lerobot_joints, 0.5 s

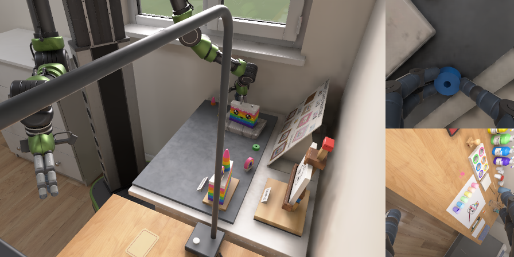R joints 17 6 101 -8 -106 -12, 565 -385 296, 62 -19 -76, 77 -1 64, 126, tips 0 -75 146, 12 74 147, -12 74 147. L joints 58 12 50 -39 -75 -63, 231 579 33, 3 -1 -100, -94 34 -3, 23, tips 0 19 143, 12 -21 146, -12 -22 146. Torso joints 823. Base. Camera 1164 -356 835, -67 45 -59, 56 83 0
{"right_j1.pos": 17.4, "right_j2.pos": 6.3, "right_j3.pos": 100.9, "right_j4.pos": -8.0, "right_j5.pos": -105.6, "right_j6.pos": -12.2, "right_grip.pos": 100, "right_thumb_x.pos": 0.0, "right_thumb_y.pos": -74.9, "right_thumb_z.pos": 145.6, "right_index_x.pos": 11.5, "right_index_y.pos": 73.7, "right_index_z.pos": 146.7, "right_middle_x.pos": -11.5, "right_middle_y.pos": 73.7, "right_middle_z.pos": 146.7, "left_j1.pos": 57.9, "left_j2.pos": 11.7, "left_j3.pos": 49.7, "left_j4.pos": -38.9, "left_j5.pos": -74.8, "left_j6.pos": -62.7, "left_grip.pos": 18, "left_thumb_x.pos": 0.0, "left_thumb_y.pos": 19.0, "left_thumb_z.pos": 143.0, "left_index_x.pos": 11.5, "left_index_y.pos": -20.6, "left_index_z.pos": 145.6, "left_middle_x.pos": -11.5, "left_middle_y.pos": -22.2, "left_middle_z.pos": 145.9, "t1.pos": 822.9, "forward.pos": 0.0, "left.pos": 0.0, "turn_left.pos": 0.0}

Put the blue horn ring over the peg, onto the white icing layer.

{"right_j1.pos": 17.4, "right_j2.pos": 6.3, "right_j3.pos": 100.9, "right_j4.pos": -8.0, "right_j5.pos": -105.6, "right_j6.pos": -12.2, "right_grip.pos": 100, "right_thumb_x.pos": 0.0, "right_thumb_y.pos": -74.8, "right_thumb_z.pos": 145.6, "right_index_x.pos": 11.5, "right_index_y.pos": 73.6, "right_index_z.pos": 146.8, "right_middle_x.pos": -11.5, "right_middle_y.pos": 73.6, "right_middle_z.pos": 146.8, "left_j1.pos": 52.8, "left_j2.pos": -3.6, "left_j3.pos": 86.6, "left_j4.pos": -37.5, "left_j5.pos": -91.9, "left_j6.pos": -76.2, "left_grip.pos": 6, "left_thumb_x.pos": 0.0, "left_thumb_y.pos": -1.8, "left_thumb_z.pos": 134.2, "left_index_x.pos": 11.5, "left_index_y.pos": -2.6, "left_index_z.pos": 139.6, "left_middle_x.pos": -11.5, "left_middle_y.pos": -2.2, "left_middle_z.pos": 138.9, "t1.pos": 822.9, "forward.pos": 0.0, "left.pos": 0.0, "turn_left.pos": 0.0}
